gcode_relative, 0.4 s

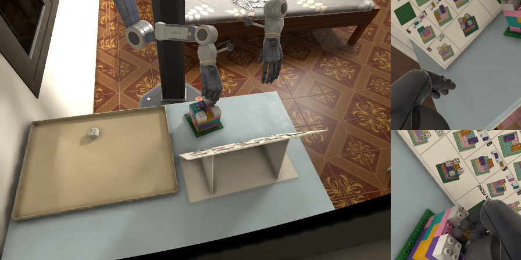R 433 179 107, 8 -18 -98, 92 39 1, 23, tips 15 20 124, 15 73 126, 6 43 71, -10 40 62, -22 40 56. L 303 411 132, 0 0 -100, -100 0 0, 96, tips 15 12 123, 21 -106 124, 4 -106 125, -12 -107 122, -28 -104 102. Base. Camera 1063 81 836, -55 4 -84, 2 100 4

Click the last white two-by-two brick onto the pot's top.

T1 G91 G1 X-3.3 Y-14.8 Z33.8 A-0.6 B0.1 C-6.2 S22.4
T1 M100 (middle) 0.0 0.4 2.9
T1 M100 (ring) 0.1 -0.2 1.8
T1 M100 (little) -0.6 -0.3 2.8
